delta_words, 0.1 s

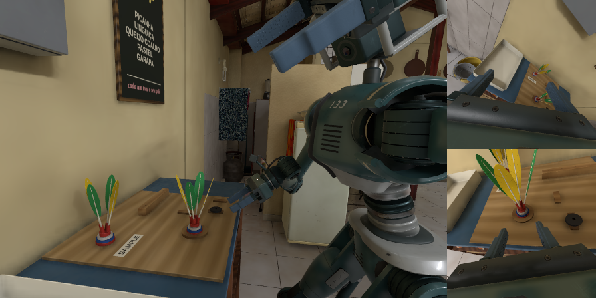R 38 287 689, -82 56 -7, -8 0 100, 59. L 49 -71 266, -81 57 14, -9 -36 93, 110. Base. Camera 396, 0 16 99, 100 -3 0

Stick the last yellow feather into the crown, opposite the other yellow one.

done
